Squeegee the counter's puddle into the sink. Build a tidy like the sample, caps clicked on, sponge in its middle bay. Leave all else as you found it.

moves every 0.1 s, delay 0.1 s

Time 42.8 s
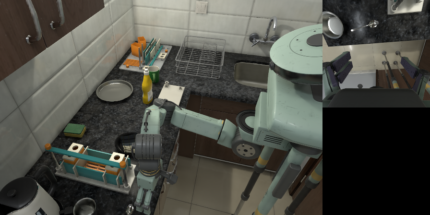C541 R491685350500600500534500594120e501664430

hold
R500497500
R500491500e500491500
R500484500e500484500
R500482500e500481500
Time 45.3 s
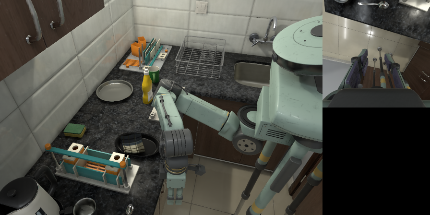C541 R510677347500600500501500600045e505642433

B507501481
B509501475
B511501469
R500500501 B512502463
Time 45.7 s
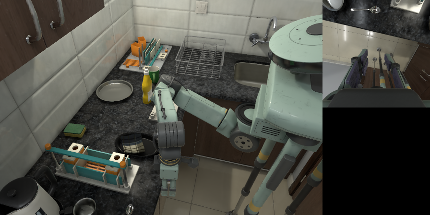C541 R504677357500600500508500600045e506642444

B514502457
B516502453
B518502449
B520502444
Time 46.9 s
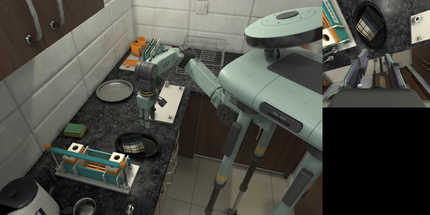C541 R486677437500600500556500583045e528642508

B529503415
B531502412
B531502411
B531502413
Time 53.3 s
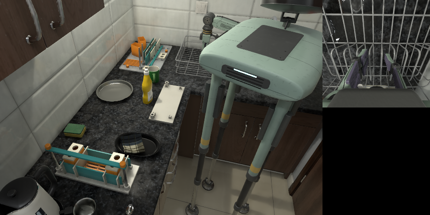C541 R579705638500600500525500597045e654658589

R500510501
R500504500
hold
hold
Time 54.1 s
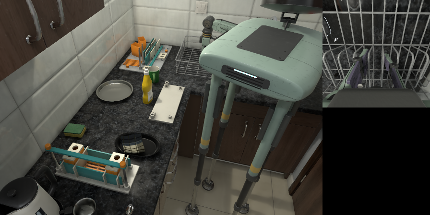C541 R579709638500600500525500597036e654661589

hold
hold
hold
hold
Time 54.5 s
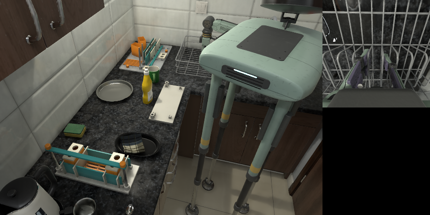C541 R579709638500600502525498597034e655661589

hold
hold
hold
hold
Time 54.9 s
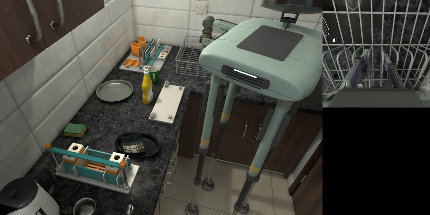C541 R579709638500600502525498597034e655661589

R500499499
R500498499498500501500
R500496499498500503500
R499494499498500505500
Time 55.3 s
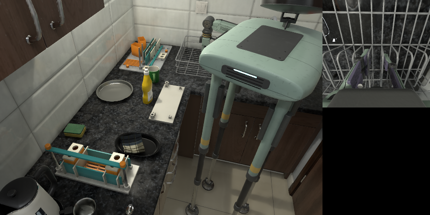C541 R579709638500600503525498597034e655661589

R499490499499500506500
R499480499
R499469499
R500456500
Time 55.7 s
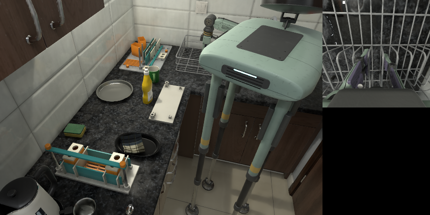C541 R579704638495600501525500597033e657661589

R501445499e493473497
R504444496e497471495
R509450491e505474493
R521469481e526479489
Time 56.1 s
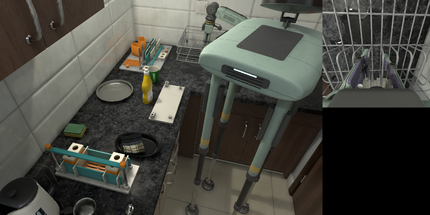C541 R580684637495600501525500597033e654651588

R533484471e544481484
R539494465e552488481
R540496464e549497481
R539495465e545501481
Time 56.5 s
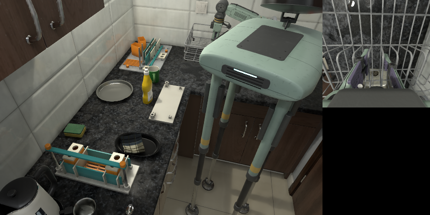C541 R593679625495600503525499597033e669644582

R540496465e545502478
R541495465e544499474
R540495466499501500500e543490467
R541494467e542490464
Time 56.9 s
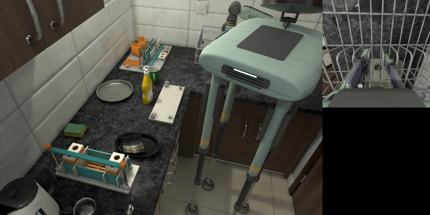C541 R609678611495600502525499597033e688645573

R542494467499501500500e540496464
R542495469e537504465
R544496469e537505461
R544495470e535495452
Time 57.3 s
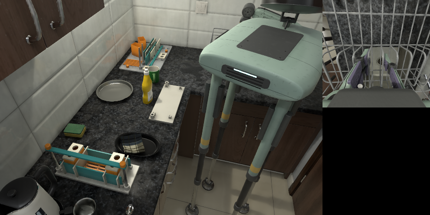C541 R628677596495600502526499597033e708643554

R544494472e532494450
R545494473e530501450
R547495474e526498445
R547495475e522497443
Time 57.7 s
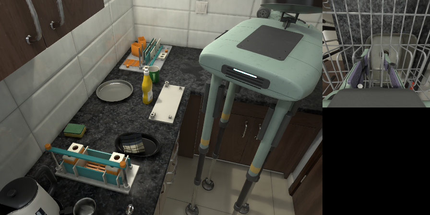C541 R644676586495600502525499597033e717643539

R547495476500502500500e517493439
R547494477500502500500e514500443
R548495478e509500444
R548495480e505500447
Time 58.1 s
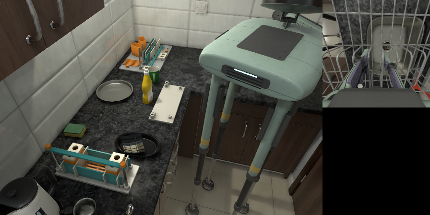C541 R664675577495600502526500597033e725642515

R549494481e501496445
R549494482e498497451
R549494484e494493454
R550495485e492493459
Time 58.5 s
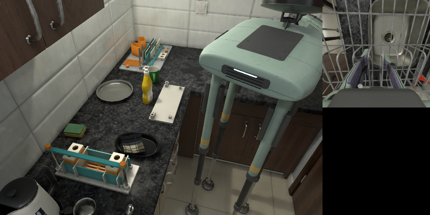C541 R684674569494600502526500597033e726642494

R551494485e493498465
R550494486e491495469
R550495487e492496475
R550499487e495501481
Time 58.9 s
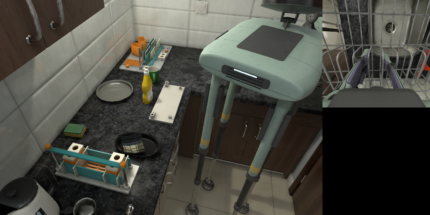C541 R704673563494600502526500597033e723641479

R550504487e493497481
R546515488e494500483
R540525490e499510487
R529536493e503520489
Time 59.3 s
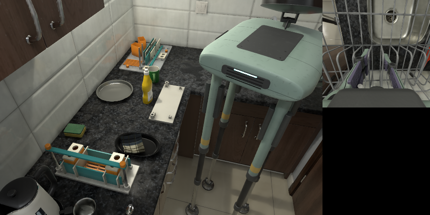C541 R724677557495600502526500597033e720641471

R519543496e505524493
R508546498e504524493
R502545500e504524496
R499536501e503519497
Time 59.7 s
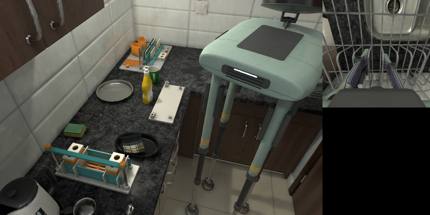C541 R731698556495600502527499596033e722652466

R499525501e502512498
R500514500499500499500
R500509500499500498500
R499506500499500498500
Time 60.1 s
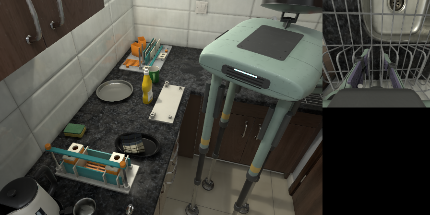C541 R731707556497600501527500596033e723656466

R500505499499500499500
R500504499498500500500
R500503500498500501500
R500502500
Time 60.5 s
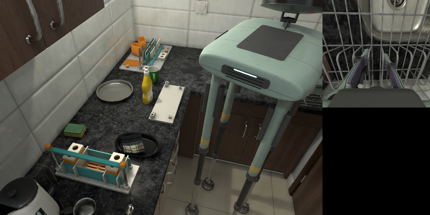C541 R731709556501600502527498596033e722657465

hold
hold
R500498500500500500500
hold
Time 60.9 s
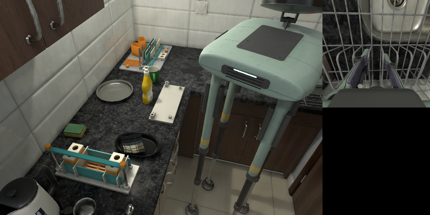C541 R731709556501600502527498596033e722657465

hold
hold
R500497500
hold
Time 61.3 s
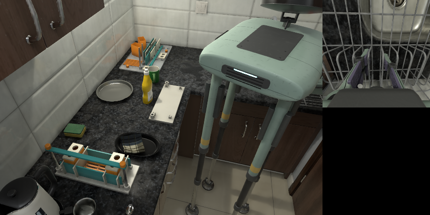C541 R731709556502600502527498596033e722657465

hold
hold
R500500500500500500512
hold
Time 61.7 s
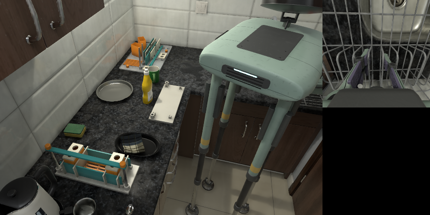C541 R731709556502600502527498596033e722657465

hold
hold
hold
R500500500
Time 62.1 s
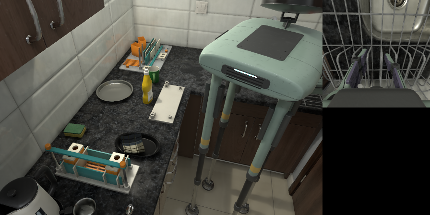C541 R731709556502600502527498596045e722657465

hold
hold
hold
R500499500499500501500
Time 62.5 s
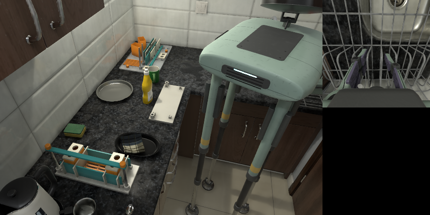C541 R731709556502600502527498596045e722657465

R500496500498500502500
R500488500
R500480501
R499475500
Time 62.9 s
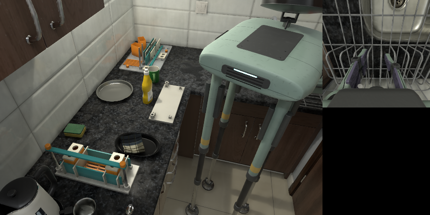C541 R731705556500600500527500596045e723656466

R500472500e497483502
R502471501500499499500
R506471505500496498500
R517474515500489495500
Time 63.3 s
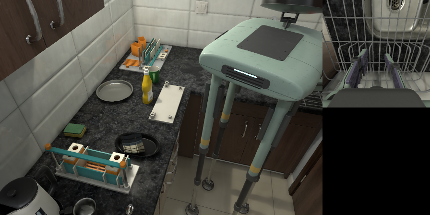C541 R731694556501600500526500597045e722650467

R528480525499482491500e506489526
R534487533500477488500e507491530
R535494536500475487500e507496529
R534497540502473487500e507501527
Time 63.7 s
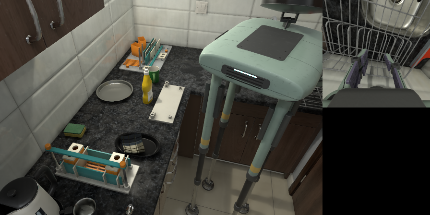C541 R742686567513599502499498600045e724645476

R530498541503474487500e506504524
R526497544505473486500e505505520
R521498544506473487500e504506516
R517498546507473487500
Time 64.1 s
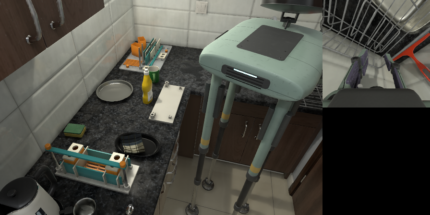C541 R754685584528595514462498593045e726646487

R513498547508474488500
R509497549509473489500
R506498550509473490500
R502498552510473490500e504517516
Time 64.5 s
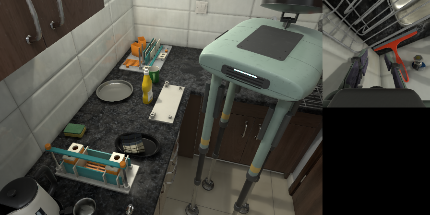C541 R759684603533588535430497572045e728651494

R499498551511474491500e503516515
R496497548511476492500
R495498542510479494500
R496499532507484495500
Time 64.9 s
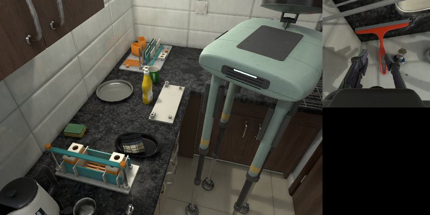C541 R759683623526578556410499543045e730658501

R497499522505489497500
R497499512503494498500
hold
R500500500501500500500
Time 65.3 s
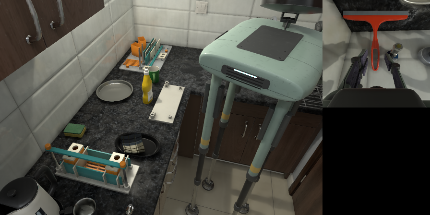C541 R757682631521574564405501531045e730662506

hold
R501502502
R503507508
R506514514499500500500
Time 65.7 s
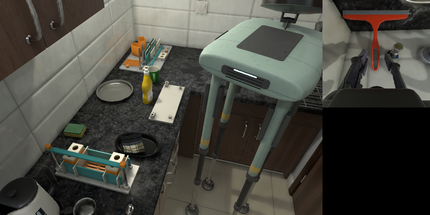C541 R758683631521574564405500531045e730663506

R509520519
R509521521499500500500
R507518518
R505516515e498503514
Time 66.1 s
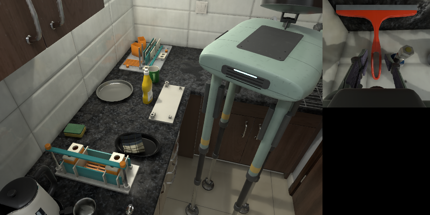C541 R761690639520575563405500530045e730666514

R504513511
R503510508
R502506505
R500502502
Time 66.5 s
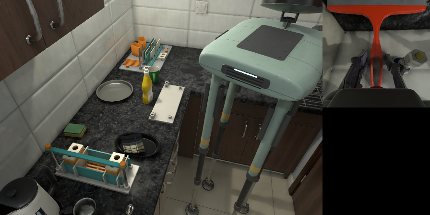C541 R763695643520575563405500531045e729667518

hold
hold
R500500500500500500460
R500500500500500501460
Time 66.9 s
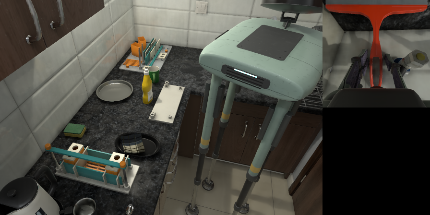C541 R763696644521575563405500531045e729668519

R500500500500500500460
R500500500500500500463
hold
hold
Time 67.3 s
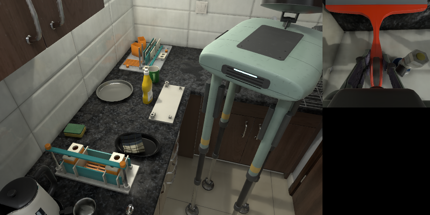C541 R763696644520575563405500531028e729668519

hold
hold
hold
hold
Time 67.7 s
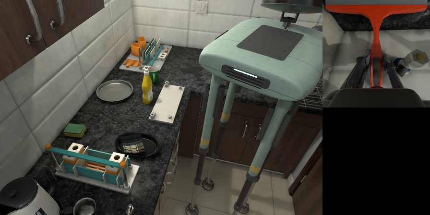C541 R763696644520575563405500531028e729668519

hold
hold
R499498498
R495489493
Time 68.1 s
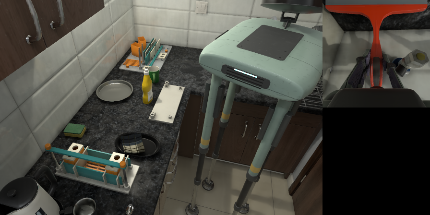C541 R762696644520575563405500531028e729668519

R491476488501500499500
R489459486506500495500
R489448486509500492500e502483471
R487442485507500494500e500475476
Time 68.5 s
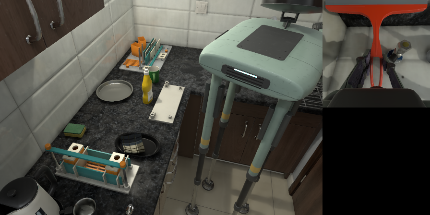C541 R759684639524570567405503531028e730665513

R484441483502500499500
R478446477494502505500
R470458470489504509500
R462470463491506508500e493467485
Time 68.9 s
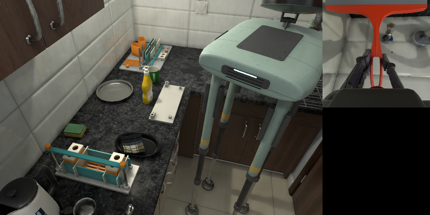C541 R750659629524573564406502534028e728650506

R457482458495507504500e494475471
R456492454497508502500e494481464
R455497455497509502500e494486467
R454499454497509502500e492485468
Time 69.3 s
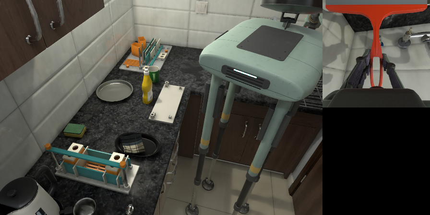C541 R734654613528576559410500543028e726643496

R454498454497509502500e490484471
R454497453496509503500e488482473
R453496458496510503500e493489486
R452494472497510503500e497490506
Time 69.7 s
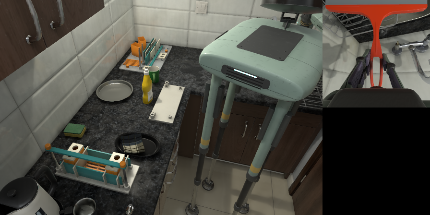C541 R715653595534579552416500554028e722637483

R450495490498511504500e498485525
R446505505497512505500e498482544
R441514512500513504500e495480550
R441519515508513501500e496489551
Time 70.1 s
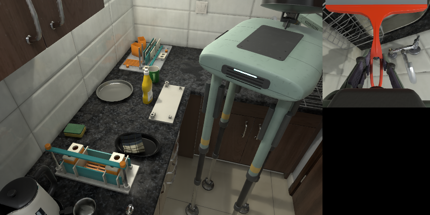C541 R694653592537582544426498567028e721631491

R441519515513513500500e491486550
R441520514501512505500
R439521514487513511500e470475570
R440520514483513511500e471496583
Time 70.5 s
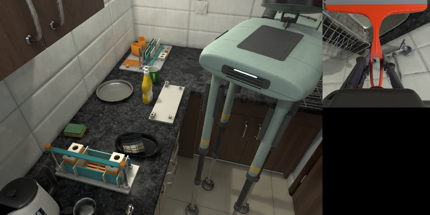C541 R670661597543580541440491579028e716623513

R440520514489513508500e470509582
R440521514497513505500
R440520514503514504500e462505557
R439519515506513505500e462510552
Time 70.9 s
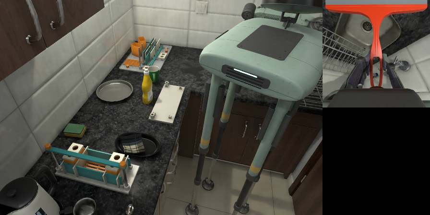C541 R646670603540589522457497590028e703622544

R439520515505513506500e459510547
R440520514500513506500e452506543
R440520514495513505500e448507540
R440520514495513505500e448510536
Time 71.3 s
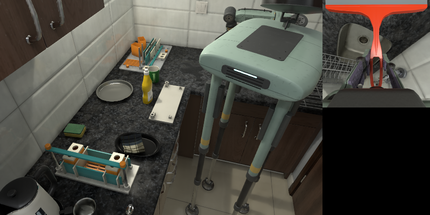C541 R618679610538591515478493597028e679626568

R440521515497513506500e448513531
R439520515499513506500e448515527
R441519514500513506500e449516522
R441520514500513505500e448519519
